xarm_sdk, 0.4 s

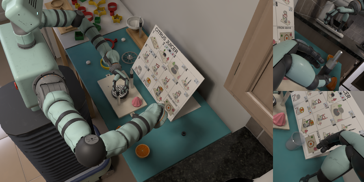R 392 -398 992, 0 1 -100, 76 65 0, 65, tips 12 0 104, 17 78 106, 4 78 105. L 329 -140 929, -69 -69 -22, -71 70 0, 25, tips 13 -21 104, 19 -59 105, 4 -59 106. Base. Camera 33 -878 1999, 28 52 -81, 88 -48 -1
right.set_servo_cartesian([392.3, -397.8, 991.8, 179.9, -0.4, 130.5])
right.set_gripper_position(690)
right.move_thumb(12.5, 0.1, 104.2)
right.move_index(17.3, 78.0, 105.5)
right.move_middle(3.7, 78.2, 105.1)
left.set_servo_cartesian([328.9, -140.2, 928.7, 179.9, -77.0, -134.6])
left.set_gripper_position(267)
left.move_thumb(12.7, -20.7, 103.9)
left.move_index(18.6, -58.7, 105.0)
left.move_middle(4.2, -58.6, 105.6)
base.move(0.0, 0.0, 0.0)

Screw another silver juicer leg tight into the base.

right.set_servo_cartesian([392.4, -397.5, 991.9, 179.9, -0.4, 130.5])
right.set_gripper_position(687)
right.move_thumb(12.6, -0.2, 104.1)
right.move_middle(3.9, 78.9, 105.8)
left.set_servo_cartesian([326.0, -142.3, 927.6, 181.4, -76.9, -127.8])
left.set_gripper_position(277)
left.move_thumb(12.8, -20.2, 103.9)
left.move_index(18.9, -58.6, 105.0)
left.move_middle(3.2, -59.0, 105.6)
base.move(0.0, -0.1, 0.0)
